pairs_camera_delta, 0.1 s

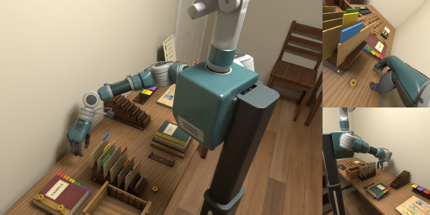R -333 179 1189, -9 79 61, -39 53 -75, 33, tips 15 23 124, 24 71 125, 6 71 125, -10 40 66, -22 39 59. Base. Camera 955, 9 -79 -60

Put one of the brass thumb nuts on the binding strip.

position x=+43 y=-6 z=+10 rotation rx=-0.3 ry=-2.1 rz=-1.4 grip=+1 thumb thumb_x=+0 thumb_y=+0 thumb_z=+0 middle middle_x=+0 middle_y=-1 middle_z=+0 ring ring_x=+0 ring_y=+0 ring_z=+0 little little_x=+0 little_y=+0 little_z=+0 | base forward=+0 left=+0 turn_left=+0.0
